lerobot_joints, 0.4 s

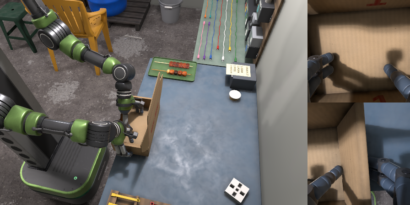R joints -4 9 76 41 -73 79, 567 -121 809, 26 0 -97, 2 -100 0, 37, tips 0 -35 146, 12 20 147, -12 20 147. L joints -16 11 72 39 -70 83, 550 27 801, 23 -1 -97, -15 -99 -3, 84, tips 0 51 145, 12 -50 147, -12 -50 146. Torso joints 714. Base. Camera 797 -524 1684, -16 59 -79, 97 22 -4
{"right_j1.pos": -3.7, "right_j2.pos": 8.9, "right_j3.pos": 76.3, "right_j4.pos": 41.4, "right_j5.pos": -73.3, "right_j6.pos": 79.2, "right_grip.pos": 30, "right_thumb_x.pos": 0.0, "right_thumb_y.pos": -34.5, "right_thumb_z.pos": 145.7, "right_index_x.pos": 11.5, "right_index_y.pos": 20.3, "right_index_z.pos": 146.5, "right_middle_x.pos": -11.5, "right_middle_y.pos": 19.7, "right_middle_z.pos": 146.6, "left_j1.pos": -15.9, "left_j2.pos": 11.3, "left_j3.pos": 72.2, "left_j4.pos": 39.2, "left_j5.pos": -70.0, "left_j6.pos": 83.1, "left_grip.pos": 67, "left_thumb_x.pos": 0.0, "left_thumb_y.pos": 51.4, "left_thumb_z.pos": 145.5, "left_index_x.pos": 11.5, "left_index_y.pos": -49.6, "left_index_z.pos": 146.7, "left_middle_x.pos": -11.5, "left_middle_y.pos": -50.1, "left_middle_z.pos": 146.1, "t1.pos": 713.7, "forward.pos": 0.0, "left.pos": 0.0, "turn_left.pos": 0.0}

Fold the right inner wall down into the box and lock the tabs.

{"right_j1.pos": -3.2, "right_j2.pos": 9.3, "right_j3.pos": 74.7, "right_j4.pos": 41.6, "right_j5.pos": -72.9, "right_j6.pos": 78.0, "right_grip.pos": 23, "right_thumb_x.pos": 0.0, "right_thumb_y.pos": -32.7, "right_thumb_z.pos": 145.6, "right_index_x.pos": 11.5, "right_index_y.pos": 12.5, "right_index_z.pos": 146.6, "right_middle_x.pos": -11.5, "right_middle_y.pos": 12.1, "right_middle_z.pos": 146.6, "left_j1.pos": -16.7, "left_j2.pos": 11.6, "left_j3.pos": 69.6, "left_j4.pos": 37.6, "left_j5.pos": -68.6, "left_j6.pos": 82.7, "left_grip.pos": 66, "left_thumb_x.pos": 0.0, "left_thumb_y.pos": 51.5, "left_thumb_z.pos": 146.4, "left_index_x.pos": 11.5, "left_index_y.pos": -49.4, "left_index_z.pos": 146.7, "left_middle_x.pos": -11.5, "left_middle_y.pos": -47.9, "left_middle_z.pos": 146.8, "t1.pos": 712.5, "forward.pos": 0.0, "left.pos": 0.0, "turn_left.pos": 0.0}
